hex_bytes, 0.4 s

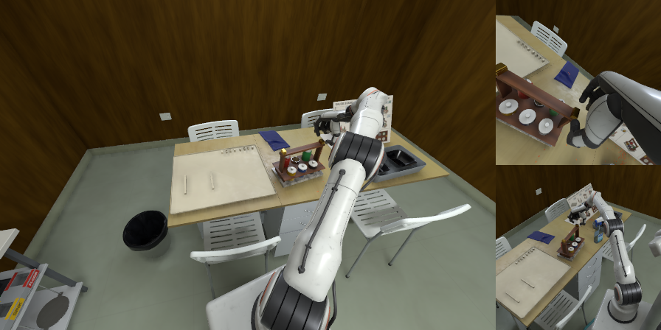R 379 589 805, -8 100 -4, -38 1 93, 30, tips 23 31 157, 23 102 158, 9 62 105, -14 57 92, -30 56 82. Base. Head -24 43. Camera 794, 0 69 72, 100 0 0

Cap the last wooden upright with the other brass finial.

84664B464800800800C7280080080080080080080080080080180180F7FE7F780F800800800800800
